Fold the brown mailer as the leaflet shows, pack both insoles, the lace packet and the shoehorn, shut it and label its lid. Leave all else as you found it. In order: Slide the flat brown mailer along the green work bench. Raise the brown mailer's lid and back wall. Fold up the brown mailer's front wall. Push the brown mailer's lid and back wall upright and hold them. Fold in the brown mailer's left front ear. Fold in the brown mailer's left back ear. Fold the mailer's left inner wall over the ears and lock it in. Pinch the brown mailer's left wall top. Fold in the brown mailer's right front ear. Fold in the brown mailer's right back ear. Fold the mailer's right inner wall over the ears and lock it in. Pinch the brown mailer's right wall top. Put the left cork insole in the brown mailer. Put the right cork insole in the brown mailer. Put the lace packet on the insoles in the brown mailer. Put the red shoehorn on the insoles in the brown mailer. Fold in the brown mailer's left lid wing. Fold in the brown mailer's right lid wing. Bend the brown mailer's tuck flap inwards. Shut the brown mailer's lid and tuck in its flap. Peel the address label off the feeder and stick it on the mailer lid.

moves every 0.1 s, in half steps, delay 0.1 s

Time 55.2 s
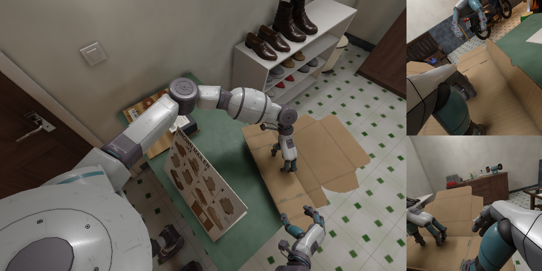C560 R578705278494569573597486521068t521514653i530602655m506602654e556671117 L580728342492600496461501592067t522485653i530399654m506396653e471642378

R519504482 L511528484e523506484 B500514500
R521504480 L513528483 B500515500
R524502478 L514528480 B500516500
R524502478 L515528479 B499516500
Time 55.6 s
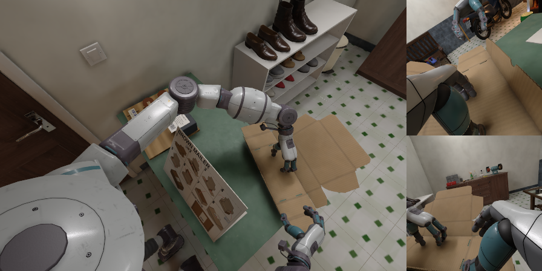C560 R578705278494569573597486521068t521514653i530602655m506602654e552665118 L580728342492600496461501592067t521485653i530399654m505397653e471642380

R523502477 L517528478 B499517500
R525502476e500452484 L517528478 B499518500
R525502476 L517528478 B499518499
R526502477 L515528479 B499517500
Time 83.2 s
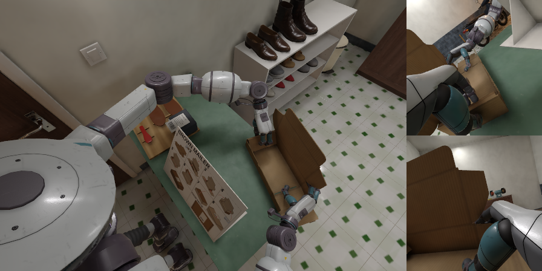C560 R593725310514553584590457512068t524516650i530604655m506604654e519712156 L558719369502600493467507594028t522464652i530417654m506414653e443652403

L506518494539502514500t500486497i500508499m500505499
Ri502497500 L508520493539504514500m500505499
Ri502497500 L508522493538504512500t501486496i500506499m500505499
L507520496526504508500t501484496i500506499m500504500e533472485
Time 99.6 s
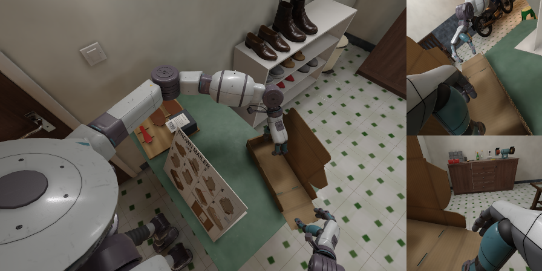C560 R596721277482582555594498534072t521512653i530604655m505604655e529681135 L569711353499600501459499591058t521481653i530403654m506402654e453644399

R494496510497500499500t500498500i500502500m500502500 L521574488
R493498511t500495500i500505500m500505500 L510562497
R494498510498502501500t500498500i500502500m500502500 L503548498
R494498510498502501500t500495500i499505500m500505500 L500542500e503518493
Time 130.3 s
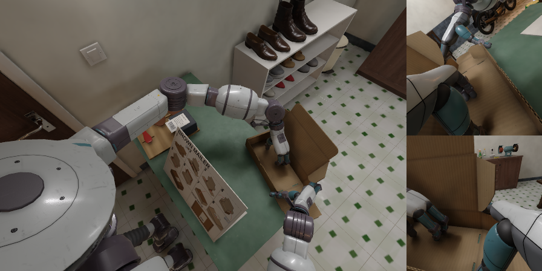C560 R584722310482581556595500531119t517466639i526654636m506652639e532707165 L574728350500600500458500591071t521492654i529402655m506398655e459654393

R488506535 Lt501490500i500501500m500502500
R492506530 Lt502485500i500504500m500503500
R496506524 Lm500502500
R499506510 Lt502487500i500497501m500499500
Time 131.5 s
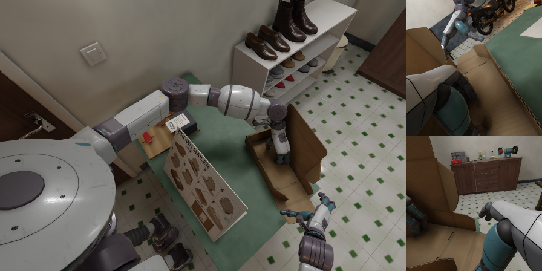C560 R593722288481580557594498535119t521468640i530650639m506651639e531690143 L574728350495600498458499591064t520488653i529405654m506402653e462654391

R561514396509496499500t500509506i500491508m500490508 L502532499494500522500
R558514402509496499500t500508505i500490508m500489508 L500532500494500522500t502497500
R542508438t500505503i500489507m500489507 L498532501
R519506477t500503502i500489507m500489506
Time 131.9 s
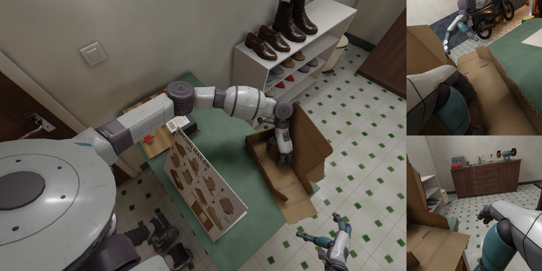C560 R605723267480577561593495537119t521475646i530642646m506642648e529671129 L575728349484599493458499591068t520490653i529399655m506404651e467655386

R503504501t500503502i500489506m500489504 Lt501497500
Rt500506503i500489504m500489502
Rt500508504i500489502m500489501
Rt500510504i500491500m500490500
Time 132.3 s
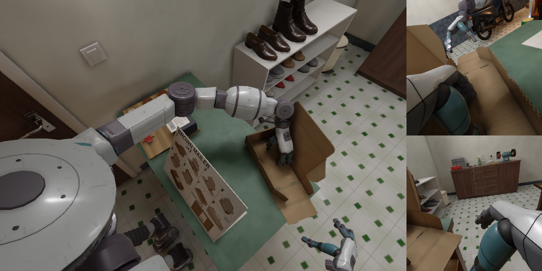C560 R607723264480576561592494538119t521480649i530627654m506627654e529667127 L575728350484598493458499591067t521489653i529399655m506404651e468655385

Rt500510503i500493499m500490500
Rt500511502i500493499m500490500
Rt500508501i500491500m500489500
Rt500508500i500490500m500489500
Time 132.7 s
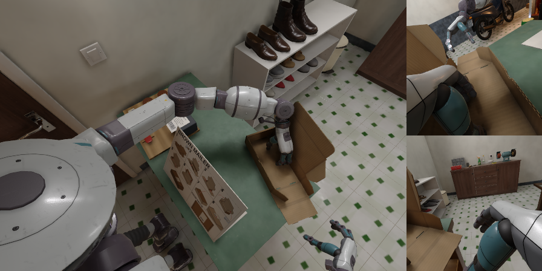C560 R607724264480576561592494538101t521493653i529615655m506614654e529667127 L575728350484598493458499591067t520489653i529399655m506404651e468655385

Rt500508500i500490500m500489500
Rt500510500i500490500m500489500
Rt500510500i500490500m500489500
Rt500511500i500489500m500489500
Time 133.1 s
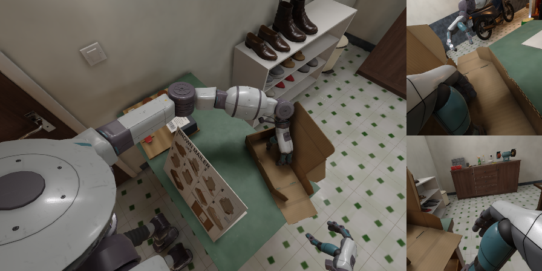C560 R607724264480576561592494538077t521504653i529602655m506600655e529667127 L575728350484598493458499591067t521489653i529399655m506404651e468655385

Rt500510500i501489500m500490500
Rt500511500i501489500m500490500
Rt500511500i500489500m500489500
Rt500511500i500489500m500493500
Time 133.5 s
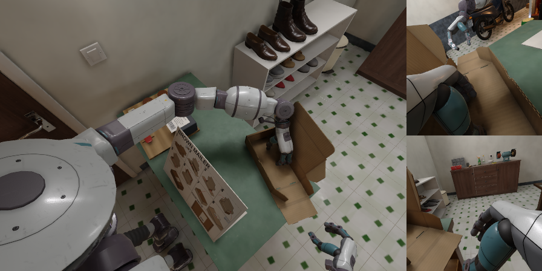C560 R607724264480576561592494538050t521517654i530588655m506586655e529667127 L575728350484598493458499591067t521489653i529399655m506404651e468655385

Rt500511500i500495500m500495500
Rt500511500i500495500m500496500
Rt500511500
Rt500503499
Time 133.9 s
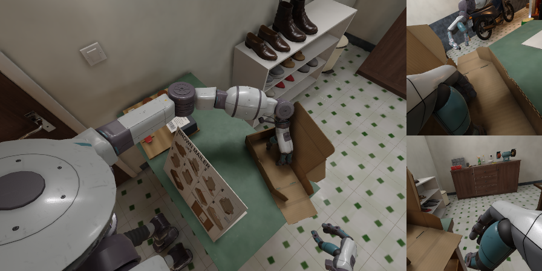C560 R607724264480576561593494538027t521531654i530578655m506577655e529667127 L575728350484598493458499591067t520489653i529399655m506404651e468655385

Rt501509498i500493498m500497499
R504500507501500502500t500501500i500503500m500504500
R504482526505500504500t500499500i500506500m500505500
R505460548511502507500i500506501
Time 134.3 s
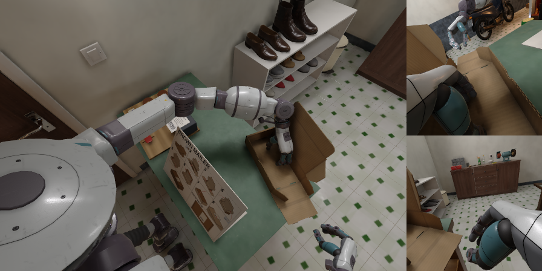C560 R607723264480576561593495538015t522539653i530574654m506575654e529667128 L575728350484598493458499591067t520489653i529399655m506404651e468655385

R505446562514504508500t500495500i500505500m500505500
R504446565514504508500t500498500i500502500m500502500
R505446562512504509500t500495500i500505500m500504500
R505446562515502510500t500498500i500502500m500501500
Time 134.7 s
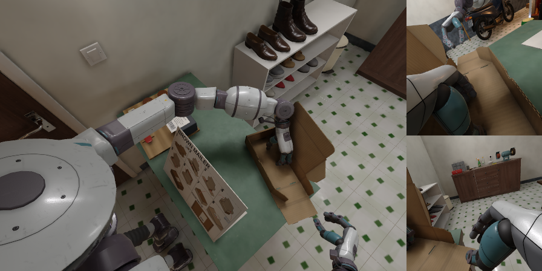C560 R607713275477570568593496535027t521534653i530581654m506582654e531674133 L575728350484598493458499591067t520489653i529399655m506404651e468655385

R506446564515502510500t500495500i500505500m500505500
R504450565515504510500t500498500i500501500m500502500
R503454568511504507500t500495500i500504500m500505500
R502464569510502506500t500493500i500506500m500506500
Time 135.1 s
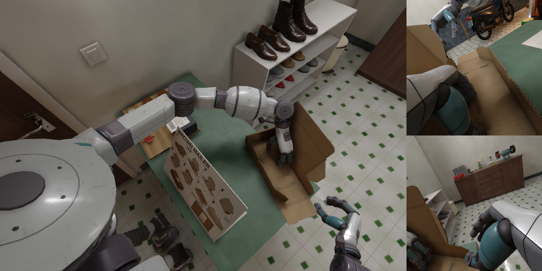C560 R607701288474561575594499533035t521530653i530586655m506586654e535682142 L575728350484598493458499591068t521489653i529399655m506404651e468655385

R502474573509502504500t500490500i500510500m500509500
R502486573508500502500m500507500
R503490575507500503500
R506494569
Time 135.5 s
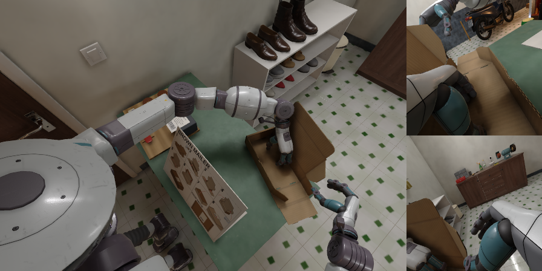C560 R606695302473555579595500533053t521521653i530595655m506595654e539691154 L575728350484598493458499591068t520489653i529399655m506404651e468655385

R517498548504502502500
R532504523
R544508504
R550512498
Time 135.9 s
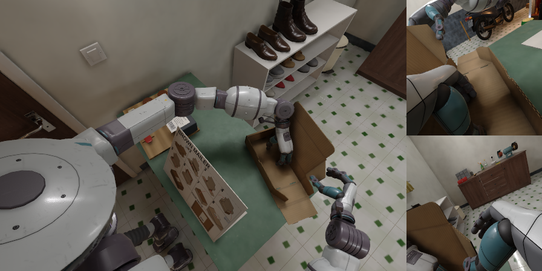C560 R609693312472553580595500532056t521520653i530596655m506596654e542695164 L575728350484598493458499591067t521489653i529399655m506404651e468655385

R548514499500508500500
R548516502500516500500
R545518506500522500500t500502501
R545522508500526500500
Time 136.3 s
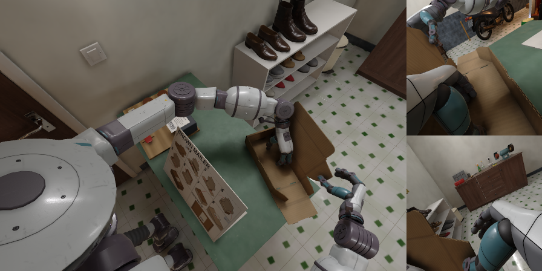C560 R618695311476553582596500528058t522518653i530596655m506596654e543696167 L575728350484598493458499591067t521489653i529399655m506404651e468655385

R541524515499528498500
R536526518499528498500t499504500e486540543
R525518515500520500500
Rt499505499
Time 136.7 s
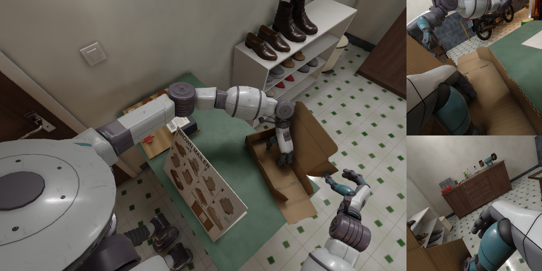C560 R626698313491552585599500511058t522517654i530596655m506596654e541703174 L575728350483598493458499591067t521489653i529399655m506404651e468655385

R501504502500498500500
R491498496499490498500
R477490488497476499500t501503500
R466486478498466501500
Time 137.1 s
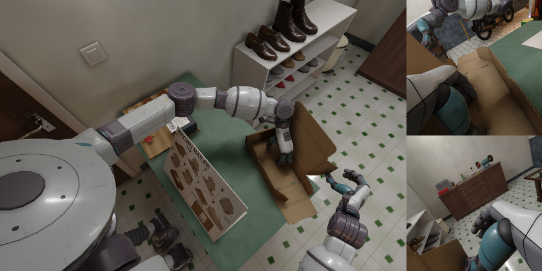C560 R626699314492552585600500510055t520521653i530596655m506596654e541703174 L575728350483598493458499591067t521489653i529399655m506404651e468655385

R461486463496468500500
R457498447492474498500t501500500
R449510435484484496500t501498500
R442524430478492494500
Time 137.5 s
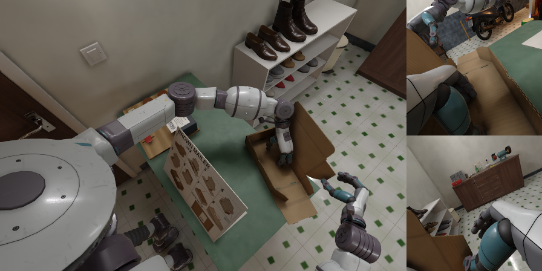C560 R617696306476556580596499529053t521523653i530596655m506596654e543692161 L575728350484598493458499591067t521489653i529399655m506404651e468655385

R425536440478498494500t500498500
R411544453478498494500
R405546461478498494500e471464436
R405546466478498494500e473468446
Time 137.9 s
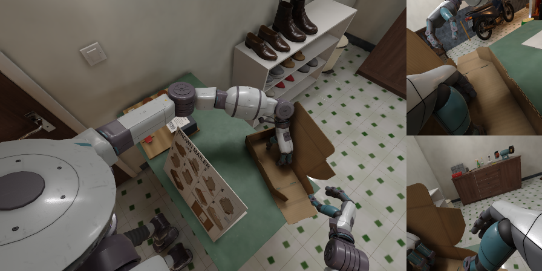C560 R603702293477567570595499532055t522521653i530596655m506596654e537683145 L575728350484598493458499591067t520489653i529399655m506404651e468655385

R412552478481500495500e474486464
R420556492481500495500e477508481
R431566509482498497500e482534506
R441566519485498498500e485548521
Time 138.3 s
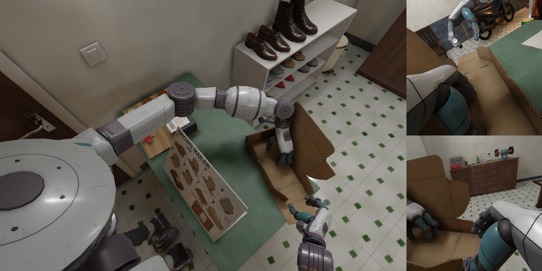C560 R585712288481577561595499531055t522520653i530596655m506596654e532681138 L575728350484598493458499591067t520489653i529399655m506404651e468655385

R466546518490498499500
R489522509
R502504503
R503504501498500501500
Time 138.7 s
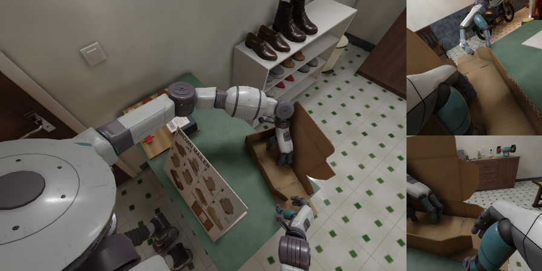C560 R576721290482582555595499532055t522520653i530596655m506596654e530687140 L575728350484598493458499591067t521489653i529399655m506404651e468655385

hold
hold
L493530500503502501500
L490528499505502492500
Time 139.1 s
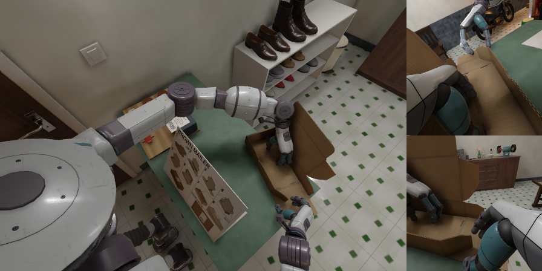C560 R576721290482582555595500532055t522520653i530596655m506596654e530687140 L575728350484598493458499591067t520489653i529399655m506404651e468655385

L490528499508500486500e469504526
L491526501508500486500e466500525
L490520503506500487500
L489514509504502491500
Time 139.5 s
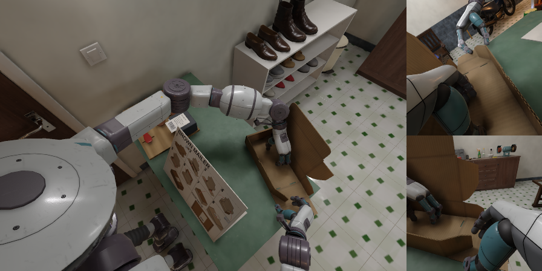C560 R576721290482582554595500532055t522520653i530596655m506596654e530687140 L575728350494600497458500591067t520488653i530398655m506403653e462654391

L488506514504502495500
L486500520
L485498525502500499500
L487502524
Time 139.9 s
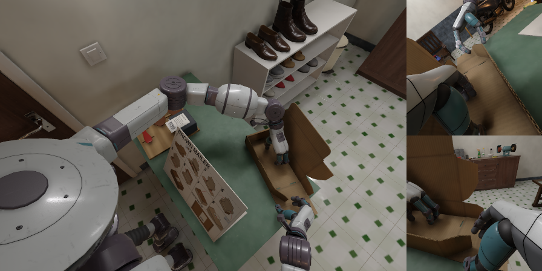C560 R577721290481582554595500532055t522520653i530596655m506596654e530687140 L573728351499600500458500591068t521486653i529397655m506398655e457653394

L492508514
R504502502 L497518507
R518506515500502500500 L499526503i501500500
R533510532500504500500 L498532504m500499500
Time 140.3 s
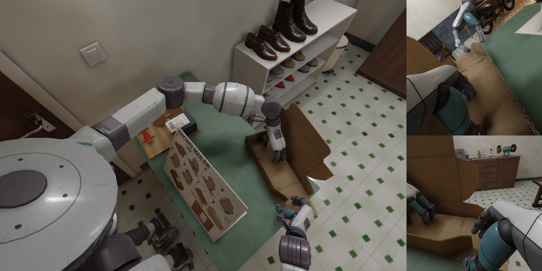C560 R577721290481582554595500532055t522520653i530596655m506596654e530687141 L571728355500600500458500591068t521486653i529398655m506398655e455654395

R540510548500506500500 L498534504e501508497
R537508557 Le501506497
R525506562
R513504565500502500500
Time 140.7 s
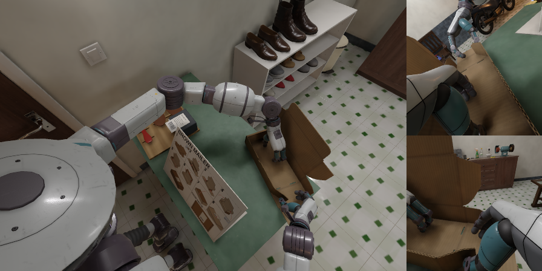C560 R583722298483582555595500530056t522520653i530596655m506596654e533695151 L571728355500600500458500591068t521487653i530398655m506398654e455654395

R498504562
R487502559
R478502553t501499500 Lm499498500
R474502550
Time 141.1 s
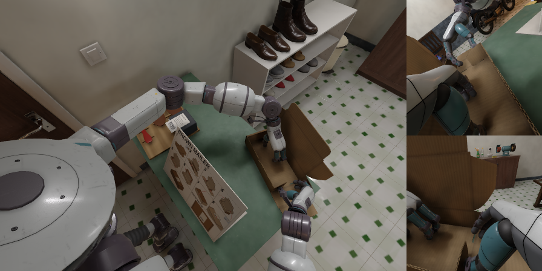C560 R583722310483582555596500529056t520520653i530596655m506596654e535703163 L571728355500600500458500591068t521487653i530398655m506398654e456654395

R476504542t502499500 Lt500499501
R486502527e503512521
R513504487e506488483
R538504447e505464446
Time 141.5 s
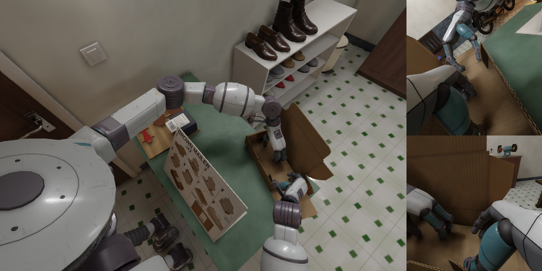C560 R578722318483582555596500529055t521520653i530596655m506596654e534708171 L571728355500600500458500591069t521486653i530397655m505397654e456654395

R543502416500498500500 Lm500500501
R533502403500494500500 Li500501500
R538502403t499500500 Lm501500501
R556498411500496500500
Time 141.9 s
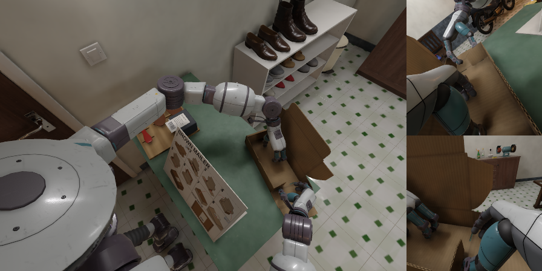C560 R584722303483582555595500531056t522520653i530596655m506596654e534698156 L571728355500600500458500591069t521486654i530398655m505397654e456654395

R577498433 Lm501500501
R590500460
R586502500499500503500
R570504531e530512550
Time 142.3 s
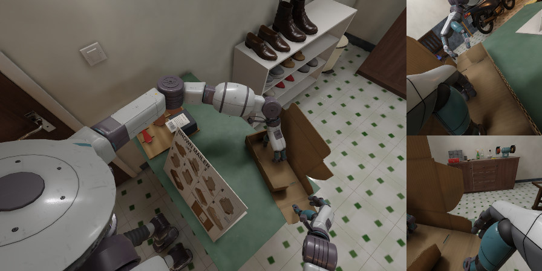C560 R597721289482582555595499532056t521520653i530596655m506596654e535686145 L571728355500600500458500591069t521487654i530398654m505397654e455654395

R530504554e522528557
R493504558i500501500m500501500 Lt499500499
R459506541
R444506519t500498500i500502500m500502500
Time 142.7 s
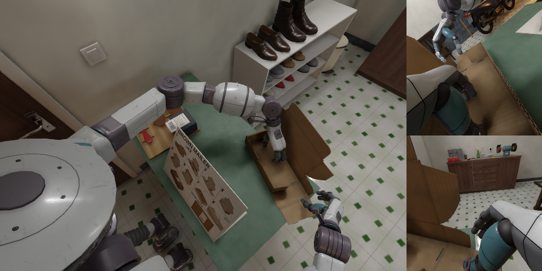C560 R605721297481582555595500533056t521520653i530596655m506596654e540690155 L571728355500600500458500591069t522487653i530398654m506397654e456653395

R436506506 Lt499499500
R437506507
R441508519t500496500i500503500m500504500
R447510532t500498500i500501500m500502500
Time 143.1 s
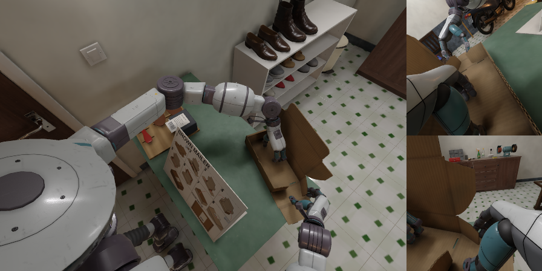C560 R592721299482582555595500532060t521518653i530599655m506598655e536693154 L571728355501600500458500591069t522487653i530398654m506397654e455654395

R458508544t500496500i500504500m500504500 Lt499498501
R471506550t500499500i500502500m500501500 Li499500501
R483504554t500496500i500505500m500504500
R489504556t500499500i500503500m500501500e511526549
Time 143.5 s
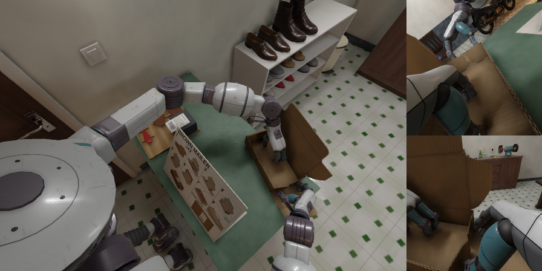C560 R583722306482582555595500532067t521515653i530602655m506602654e535700159 L571728355500600500458500591069t521487653i530398655m506397655e455654395

R492504556t501495500i500505500m500504500
R495504554t502497500i500502500m500501500 Lm501501500
R495502547t502493500i501506500m500505500 Li500499500
R498502536t502489500i501509500m500507500
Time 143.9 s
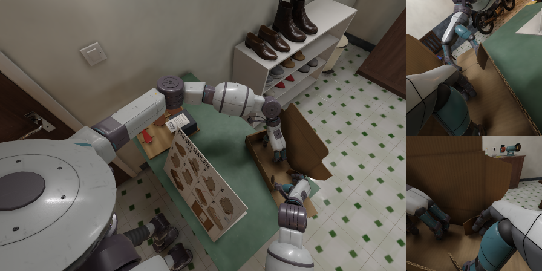C560 R580722317481582554595500532074t520512653i529607655m506605654e536705169 L571728355500600500458500591068t521487653i530398655m506397655e455654395

R499504522t502487500i501511500m500509500
R503504505t501501500i500499500m501498500 Li500499500
R515502467i500490500m501495500
R531500428t500508500i500489500m501494500
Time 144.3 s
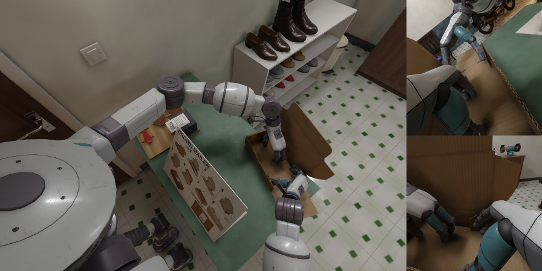C560 R580722320482582555595500531089t521503653i530615655m505609655e536707173 L571728355500600500458500591068t521487653i529398655m506398655e455654395

R543500397500498500500t499508500i500491500m500493500e496434395 Li501499500
R549500391503498501500t499509500i500491500m500491500e493422390
R553504394504496500500t500510500i500489500m500490500e490418394 Lm499500500
R555510397506496499500t500510500i500489500m500489500e487416401
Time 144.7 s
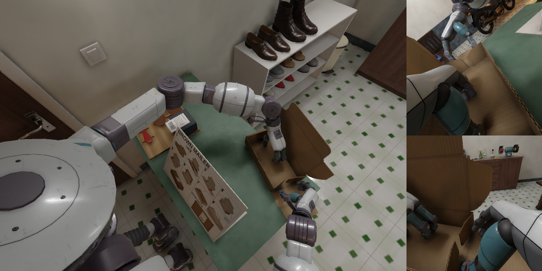C560 R587721303482581555595499532066t521514653i530601655m506599655e535696156 L571728355500600500458500591068t521486653i529398654m506398654e455654395

R558512398509496499500t500510500i500489500m500489500e488410409
R557510405509496499500t500509500i500489500m500489500e490408422 Lt500499500
R540508439t500510500i500494500m500495500e496436454 Li502500500
Rt500508500i500495500m500496500
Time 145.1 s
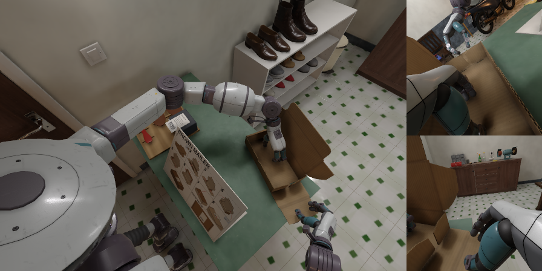C560 R597722283481579559594496535039t521526653i530586655m506585655e533679137 L571728355500600500458500591068t521486653i529397654m506398654e455654395

R504506502t500505499i500495499m500496499
Rt500500499i500498500m500499500
Rt500499500i500499500
Rt500507499i500495499m500498499 Lt500499500i501500501
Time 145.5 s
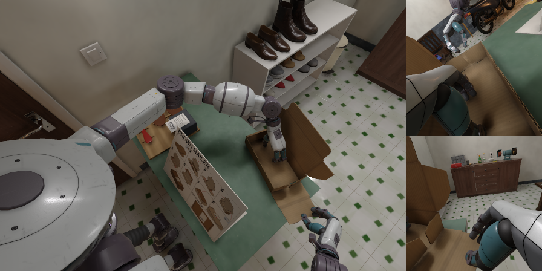C560 R599723279481578559593496536028t521533653i530581655m506581654e533675135 L571728355500600500458500591069t521486653i530397654m506397654e456653395

Rt500500501i500501500m500501500
R501504502t500499500i500501500m500501500 Li501500501m500500501
Rt500498501i500503501
R501504502
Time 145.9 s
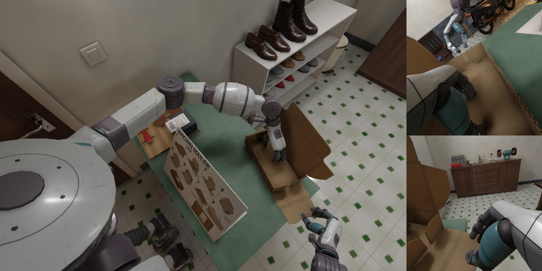C560 R599723279481578559593496536027t521534653i530580654m506581654e533675135 L571728355500600500458500591068t521486653i530397655m506398654e455654395

Rt500501500
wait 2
R524508462503498501500t500504500i500495500m500497500
R543512428507496500500t500505500i500494500m500495500 Li500501500
R541508436m500495500 L497534502
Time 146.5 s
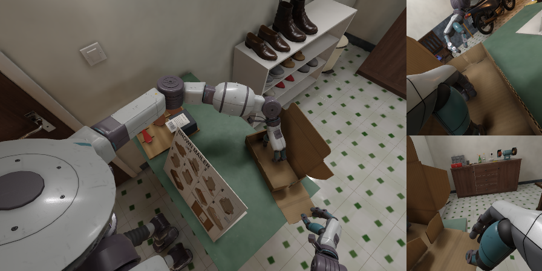C560 R600723278480578560593496536025t522536653i530580655m506581654e533673134 L571728355500600500458500591068t521486653i530397655m506398655e455654395

R520506474t500503499i500496499m500499500
Rt501509498i500494498m500498499
Rt500499500i500500499m500499500 Li500499500
Rt500502500i500499500m500498500 Lt500498500m500499500
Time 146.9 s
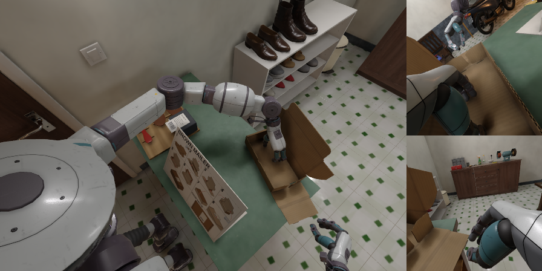C560 R604724269480576562593495537013t522542652i530573654m506577654e533664129 L571728355500600500458500591068t521487653i530398655m506398654e455654395

Rt499496501i500504501m500500501
R504508502i500502501 Lm500499501
R505540504503500501500 Lt500498501
R503572510505498501500i500501500
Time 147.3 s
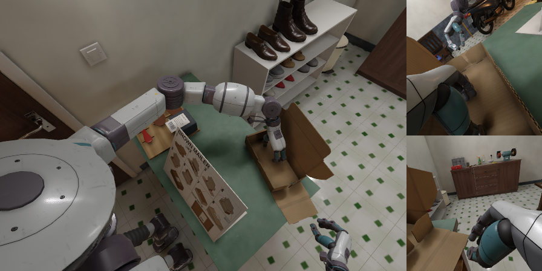C560 R604724269480576561593495537014t521541653i530575654m506576655e533664129 L571728355500600500458500591069t521487653i530397654m506398654e455654395

R499580522m500501500 Lm500499501
R494558534503500501500t500498500i500502500 Li500501501
R488522538501500502500t500497500i500503500m500503499
R486492532t500498500i500502500m500501499 Lm500498501
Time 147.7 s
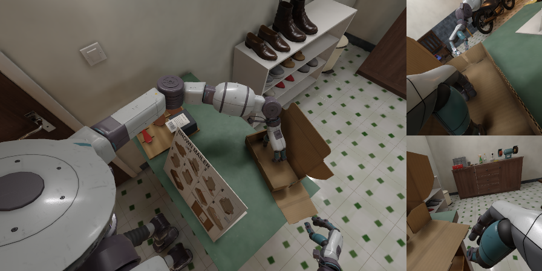C560 R604736273479574563592494538016t521540653i530576655m506577655e531675134 L571728355500600500458500591068t521487654i530398655m506398654e455653395

R486462523499496498500t500496500i500504500m500504500
R481452516496492498500t500498500i500503500m500502500
R477444516493480497500t500495500i500506500m500505500 Lt501498500
R471448522490470494500t500498500i500503500m500502500
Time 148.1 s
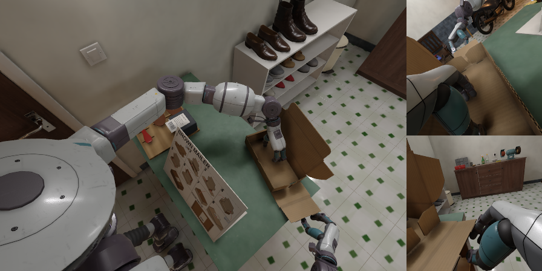C560 R600730277478575563591494540024t521536653i530581655m506580654e532676134 L571728355500600500458500591068t521486654i530398655m506398655e456654395

R476452526490464492500t500496500i500505500m500504500 Lt501498499
R477460528492462491500t500498500m500502500 Li500500499
R480464528493462488500t500496500i500505500m500504500
R481466530495462487500t501498500i500502500m500502500 Lm501498500
